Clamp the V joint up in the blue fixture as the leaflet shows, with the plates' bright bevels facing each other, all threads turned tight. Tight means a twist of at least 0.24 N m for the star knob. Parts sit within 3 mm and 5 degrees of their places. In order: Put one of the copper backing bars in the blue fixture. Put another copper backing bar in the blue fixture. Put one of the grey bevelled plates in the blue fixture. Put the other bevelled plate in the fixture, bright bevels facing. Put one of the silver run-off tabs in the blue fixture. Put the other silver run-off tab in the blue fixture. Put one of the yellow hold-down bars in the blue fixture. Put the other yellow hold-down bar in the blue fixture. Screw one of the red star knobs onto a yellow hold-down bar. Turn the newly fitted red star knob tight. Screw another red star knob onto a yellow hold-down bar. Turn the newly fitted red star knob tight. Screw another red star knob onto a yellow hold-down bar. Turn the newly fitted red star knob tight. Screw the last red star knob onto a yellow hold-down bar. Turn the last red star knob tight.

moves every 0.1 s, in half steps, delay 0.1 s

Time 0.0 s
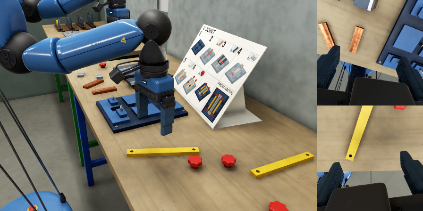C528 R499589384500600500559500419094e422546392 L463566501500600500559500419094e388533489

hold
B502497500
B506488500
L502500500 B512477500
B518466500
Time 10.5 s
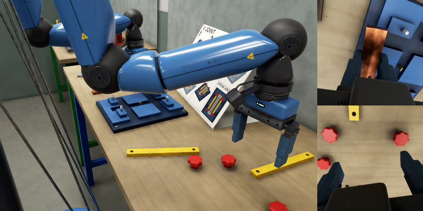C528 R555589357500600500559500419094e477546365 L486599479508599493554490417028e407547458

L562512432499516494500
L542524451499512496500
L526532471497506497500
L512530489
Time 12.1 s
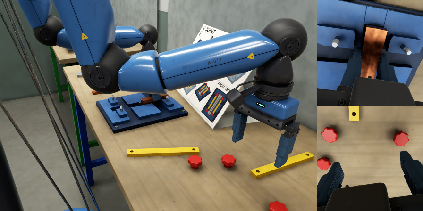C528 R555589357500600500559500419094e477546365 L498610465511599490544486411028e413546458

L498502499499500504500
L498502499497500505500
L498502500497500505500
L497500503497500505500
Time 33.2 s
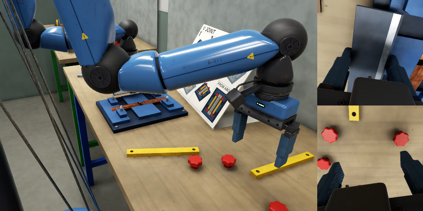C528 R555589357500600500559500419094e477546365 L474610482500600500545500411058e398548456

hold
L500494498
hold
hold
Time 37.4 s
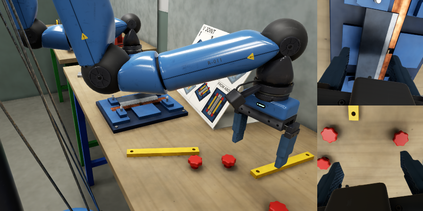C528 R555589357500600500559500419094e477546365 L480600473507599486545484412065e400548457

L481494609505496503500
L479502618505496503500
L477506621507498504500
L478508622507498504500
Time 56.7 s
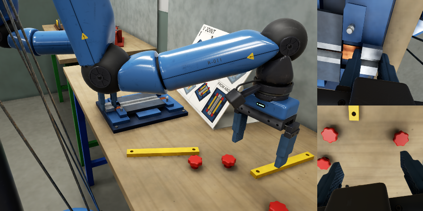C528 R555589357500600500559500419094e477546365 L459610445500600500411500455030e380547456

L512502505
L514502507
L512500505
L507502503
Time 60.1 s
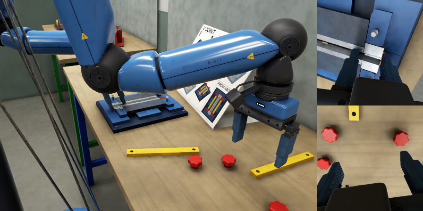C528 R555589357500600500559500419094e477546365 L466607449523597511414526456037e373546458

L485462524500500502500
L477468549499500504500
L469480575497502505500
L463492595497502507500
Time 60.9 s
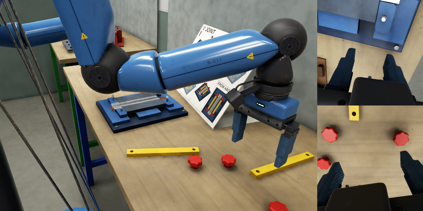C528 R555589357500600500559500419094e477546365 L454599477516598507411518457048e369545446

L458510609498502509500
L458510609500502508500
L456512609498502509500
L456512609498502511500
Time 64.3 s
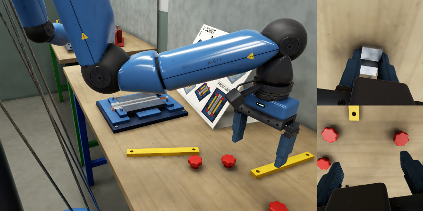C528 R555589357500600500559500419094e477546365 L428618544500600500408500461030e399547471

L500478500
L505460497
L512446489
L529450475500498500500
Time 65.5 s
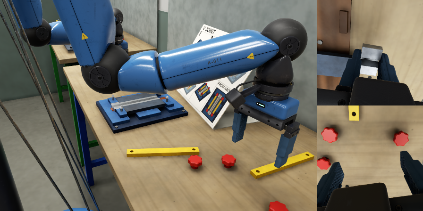C528 R555589357500600500559500419094e477546365 L458602518499600501409500459030e401548462

L590490427500498498500
L590490427
L589492425498498500500
L589494425498496500500
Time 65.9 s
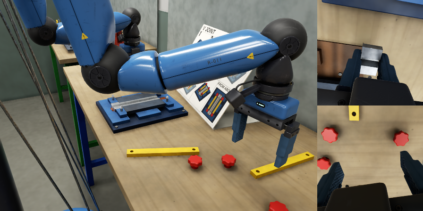C528 R555589357500600500559500419094e477546365 L477600502500600501409500458030e408547462

L590496427
L590498427500498498500
L588500428
L577506436500498498500
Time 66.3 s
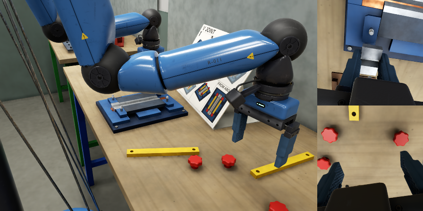C528 R555589357500600500559500419094e477546365 L499600483500600500410500456030e424542462

L564516448
L541530466
L523540482
L509536494
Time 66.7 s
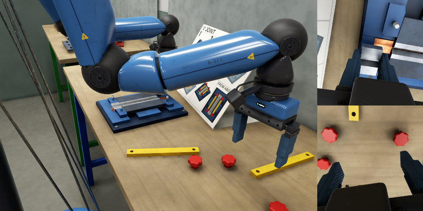C528 R555589357500600500559500419094e477546365 L511604473500600500411500455030e432539460

L502522500
L498510500
hold
hold
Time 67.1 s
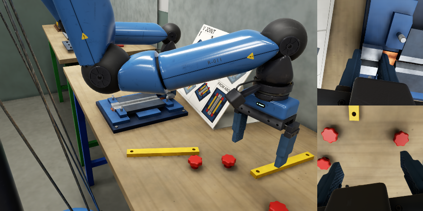C528 R555589357500600500559500419094e477546365 L512610472500600500411500455030e434538460

hold
L500502498
L497504497
L493502496
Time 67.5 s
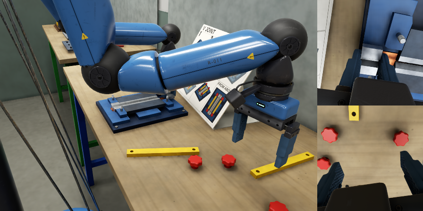C528 R555589357500600500559500419094e477546365 L512610472500600500411500455030e434538460

L488502495
L488502493
L488502493
L493502496
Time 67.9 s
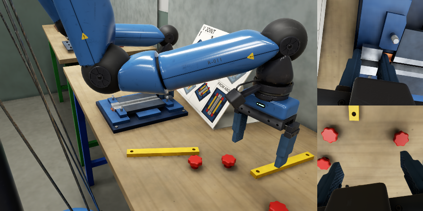C528 R555589357500600500559500419094e477546365 L509611471500600500411500455030e431540459

L498502499
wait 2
L500502500500500500510
L500502500500500500507
hold
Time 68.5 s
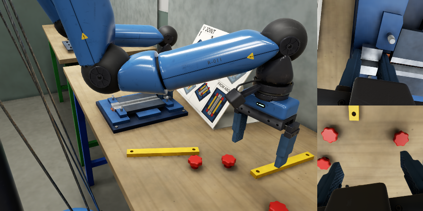C528 R555589357500600500559500419094e477546365 L509611470500600500411500455030e431540459

hold
L500498500499500504500
L500496500494500510500
L500494500490500517500
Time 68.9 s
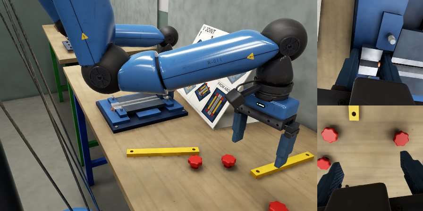C528 R555589357500600500559500419094e477546365 L509611470497600498411496455037e433539460

L500492502488500526500
L498490500488500528500
L493492497491500521500
L488496495495500512500
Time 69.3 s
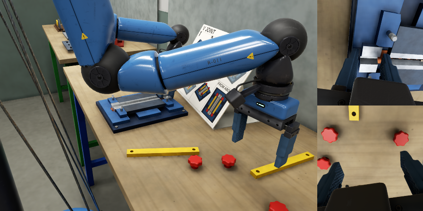C528 R555589357500600500559500419094e477546365 L508610470479597490413476457037e445531463

L484496492
L482498492
L484500492
L490500494
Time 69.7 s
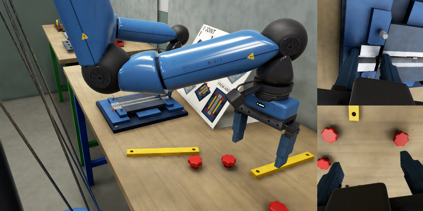C528 R555589357500600500559500419094e477546365 L505609469477597489414474457037e442533462

hold
hold
hold
hold
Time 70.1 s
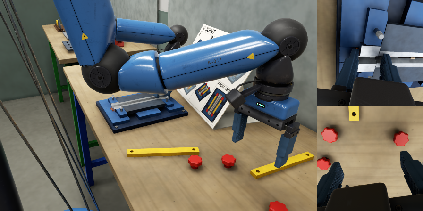C528 R555589357500600500559500419094e477546365 L505609468477597489414474457037e442534462

R510504508500502500460 L500494500
R525510519500504500460 L500488502
R545520533500508500460 L503476503
R563530547500512500460 L502464508
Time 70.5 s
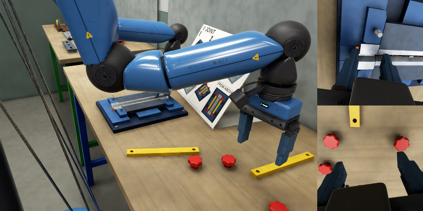C528 R561591361500600500556500417070e482545366 L505606469477597489414475457037e441534462

R575536558500514500470 L491460523501500498500
R581538563500516500500 L476462539503500495500
R581538563500516498500 L460472559504500491500
R576538560501514498500 L449482578505500488500
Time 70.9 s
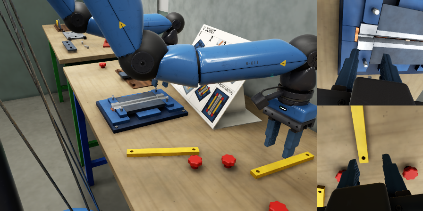C528 R579600374499600499546500411040e499538370 L501599477481598491412479456037e434538464

R565538550501512498500 L441486588505500488500
R550538539500510498500 L437488589505500488500
R530530524 L437490589507500488500
R513520509502502500500 L441490588507500488500
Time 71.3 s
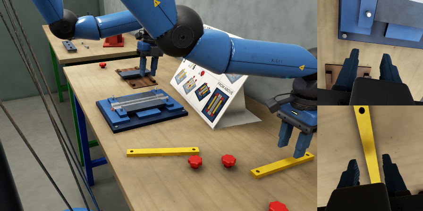C528 R590608383500600499540500408040e514528374 L487596497491599495411490455037e420543467

R504510501 L445490581507500488500
L449490572508500490500
L461494552504500493500
L477496534503500495500
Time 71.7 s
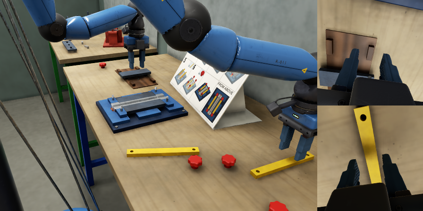C528 R590610383500600500539500408040e515527374 L477594513499600499411499455037e412545468

L492498516
R500500500
hold
hold
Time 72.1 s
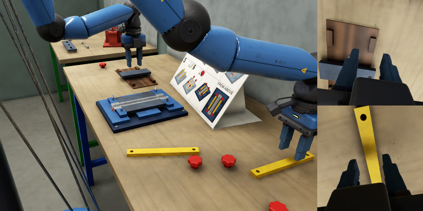C528 R590610383500600500540500408040e515527374 L476594515500600500411500455037e412545468

R495502497
R490508494
R484514492
R481520490500502498500
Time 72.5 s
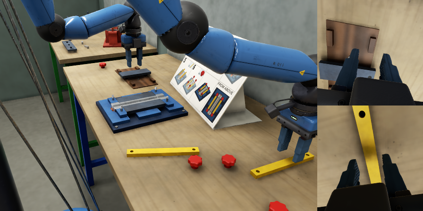C528 R588612382500600500540500408040e513529373 L476594515500600500411500455037e412545468

R486526491
R490526494
R497520497
R500514500
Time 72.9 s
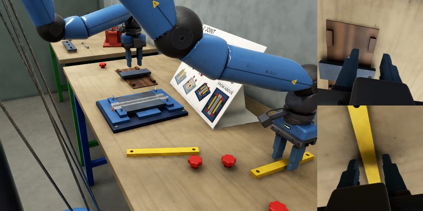C528 R586617380500600500539500408040e512530373 L476594515500600500411500455037e412545468

R500506502
hold
hold
R500500498500500500460
hold
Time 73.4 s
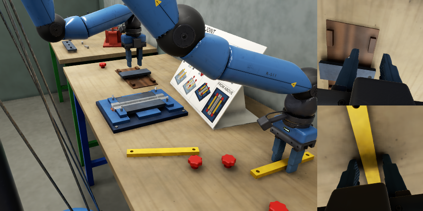C528 R586618381500600500539500408040e512529373 L476594515500600500411500455037e412545468

R500500500
hold
hold
hold
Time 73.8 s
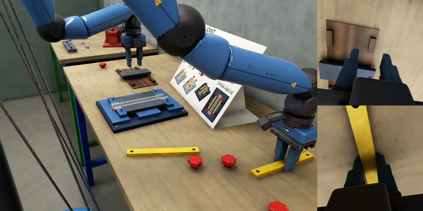C528 R586618381500600500539500408022e512529373 L476594515500600500411500455037e412545468

hold
hold
R500488500
R498476500
R493456504
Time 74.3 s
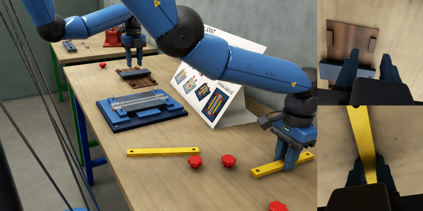C528 R586616381500600500539500408022e511530373 L476594515500600500411500455037e412545468

R483442508
R459446520500498500500
R434458532
R411474542
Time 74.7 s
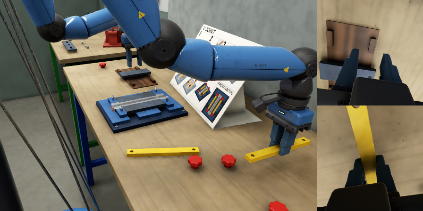C528 R577606385501600500540500408022e498538373 L476594515500600500411500455037e412545468

R399484549
R394490554500498500500
R394490554
R391490553500498502500
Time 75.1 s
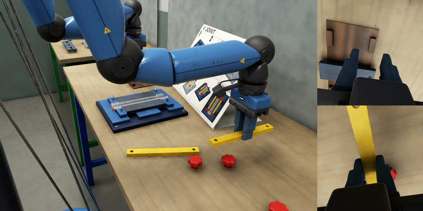C528 R554603397501600500540499408022e477546374 L476594515500600500411500455037e412545468

R391490553
R394490554500498500500
R395490558
R400490565
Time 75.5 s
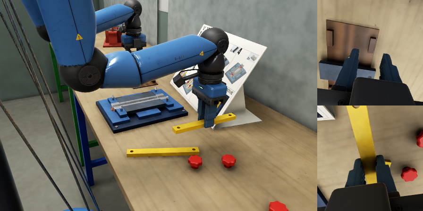C528 R531601409501600499541499409022e461548370 L476594515500600500411500455037e412545468

R408490571500498502500
R417492583
R423494592
R426496596502498501500
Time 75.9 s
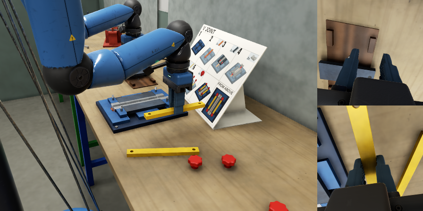C528 R512599427501600499542499409022e458548369 L476594515500600500411500455037e412545468

R427498600
R427498600502498500500
R427498598500498500500
R427498598
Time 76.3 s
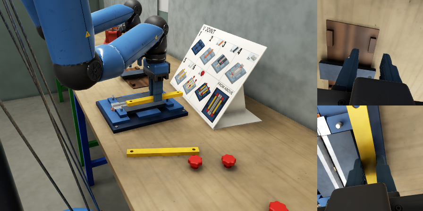C528 R496599448501600499543499410022e461548377 L476594515500600500411500455037e412545468

R428498597
R436502587502498501500
R449506570
R466508547
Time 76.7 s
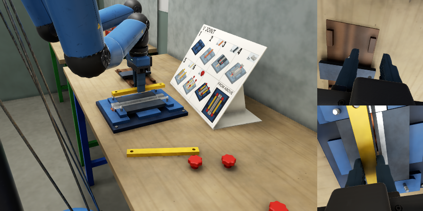C528 R482601466500600499544499410022e462545389 L476594515500600500411500455037e412545468

R481508525
R494504510
hold
hold
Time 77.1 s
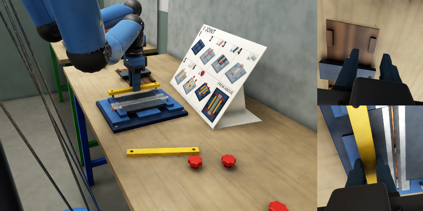C528 R480602470500600500544500410022e462545392 L476594515500600500411500455037e412545468

hold
hold
R500500502
hold
R500502500
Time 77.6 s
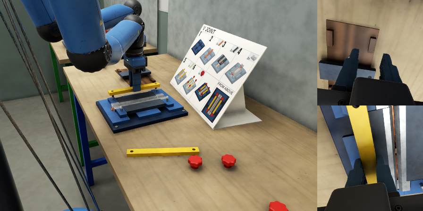C528 R480603470500600500544500410022e462545392 L476594515500600500411500455037e412545468

R500504500
R500502498
R498498499
R498498499
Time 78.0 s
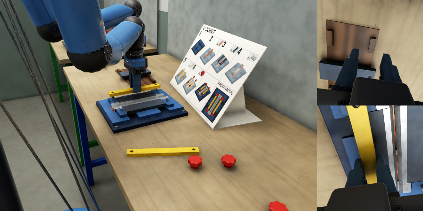C528 R480604470500600500544500410022e462545392 L476594515500600500411500455037e412545468

R498500499
R500506498
R500508500500498500500
R500508500
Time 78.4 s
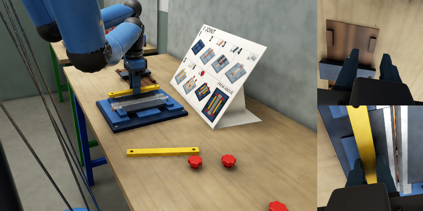C528 R480605470500600500545500410022e462545392 L476594515500600500411500455037e412545468

R500506500
R500508500
R500508500
R500508500
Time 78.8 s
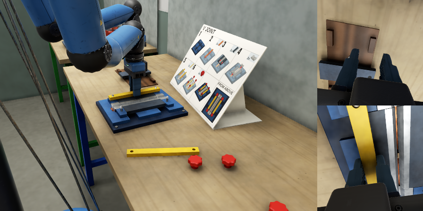C528 R480608470500600500545500411022e462545392 L476594515500600500411500455037e412545468

R500504500
hold
hold
R498502499500500500510
R498502499500500500508
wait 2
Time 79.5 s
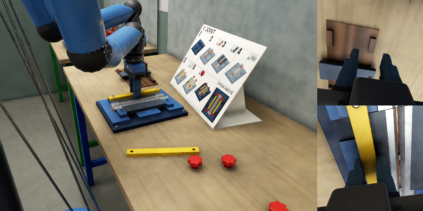C528 R480608470500600500545500411022e462545392 L476594515500600500411500455037e412545468

hold
hold
R500498500
R502490500
R501480498
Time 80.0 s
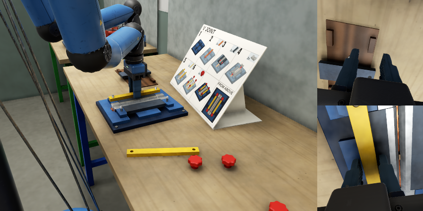C528 R480608470500600500545500411030e462545392 L475594515500600500411500455037e412545468

R504468489500502500500
R509462477500504500510
R520468454500508500500
R530480427500512500500
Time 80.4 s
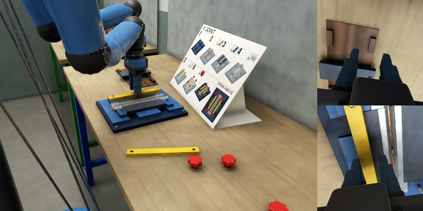C528 R482601466500600500543500410030e462546387 L476594515500600500411500455037e412545468

R538490409500514500500
R543498397498514500500
R545500395498514500500
R543502395500516498500
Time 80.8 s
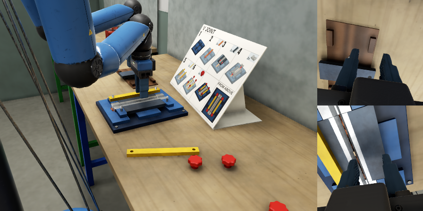C528 R489599448500600500535500406040e459548374 L476594515500600500411500455037e412545468

R543504397500516498500
R545506397498516499500
R545512397498516499500
R543516397500516500500
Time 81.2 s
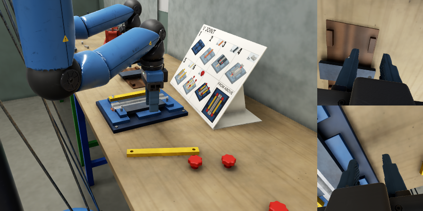C528 R500600422500600500521500402040e449548358 L475594515500600500411500455037e412545468

R544520399500516500500
R541522404498514499500
R534526418498512499500
R526530438498510499500
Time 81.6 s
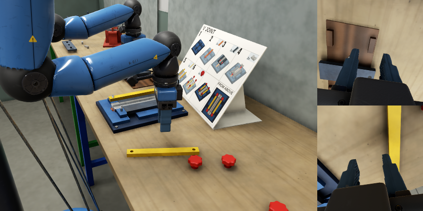C528 R508605400500600500510500401040e440546358 L476594515500600500411500455037e412545468

R516526465
R509518486
R505508495
R501502498
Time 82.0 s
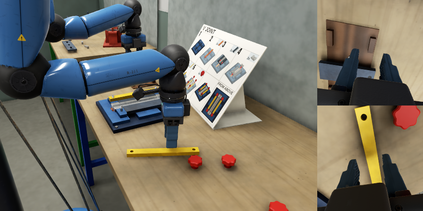C528 R511610393500600500507500400040e439546359 L476594515500600500411500455037e412545468

hold
hold
R494504499
R487508499
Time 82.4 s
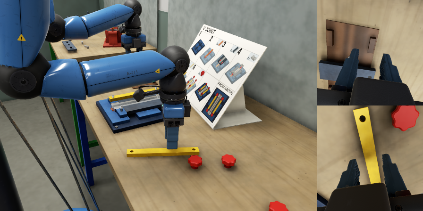C528 R511610393500600499507499400040e439546359 L476594515500600500411500455037e412545468

R481514498500502500500
R477520497
R481526498
R489528498
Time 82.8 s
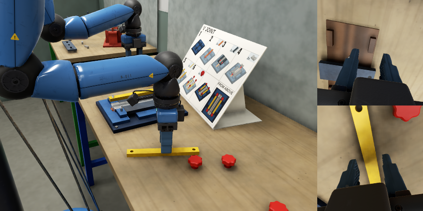C528 R506615393500600499506499400040e436545357 L476594515500600500411500455037e412545468

R496522499
R498514500
R500506502
hold
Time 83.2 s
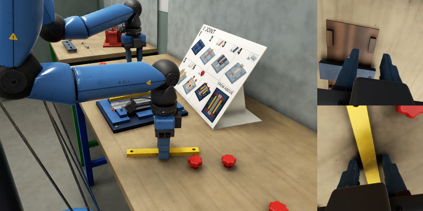C528 R506618393500600499506499400040e436545356 L476594515500600500411500455037e412545468

hold
R500500498502500500460
hold
R500500500
